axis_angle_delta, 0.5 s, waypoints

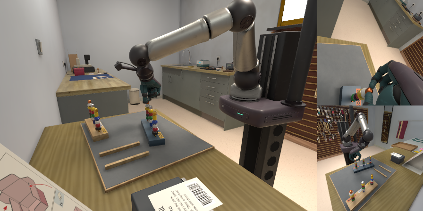R 547 -42 119, 1 0 -100, -52 -85 0, 2, tips 19 34 107, 18 58 109, 6 45 63, -10 42 56, -22 42 51. Base. Camera 704 667 334, -27 -92 -30, -96 29 -2

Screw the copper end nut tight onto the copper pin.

position: 0.0 0.2 -0.1; rotation: 0.02 0.02 -1.00 39.9; gripper: 0.0; thumb: 0.2 2.3 -1.6; index: 0.6 -2.3 -1.8; middle: 0.0 0.0 0.0; ring: 0.0 0.0 0.0; little: 0.1 0.0 0.0
base: 0.0 0.0 0.0
